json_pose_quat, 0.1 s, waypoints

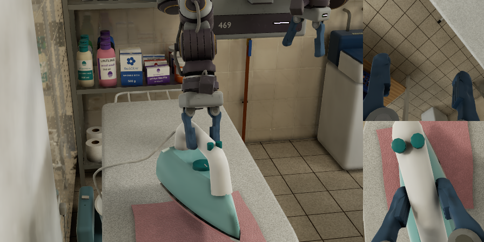R 575 -239 1065, 45 -1 -89, 20 -97 12, 28. L 370 22 1177, -2 -9 -100, -85 -53 6, 72. Base. Camera 1375 -395 1483, -90 13 -42, 14 99 0
{"right": {"position": [0.575, -0.239, 1.065], "rotation": [0.034, 0.966, 0.112, 0.228], "gripper": 0.028}, "left": {"position": [0.370, 0.022, 1.177], "rotation": [0.043, 0.874, -0.484, 0.012], "gripper": 0.072}, "base": [0.000, 0.000, 0.000]}

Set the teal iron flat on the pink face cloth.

{"right": {"position": [0.580, -0.254, 1.041], "rotation": [0.031, 0.967, 0.114, 0.227], "gripper": 0.000}, "left": {"position": [0.371, 0.022, 1.177]}}
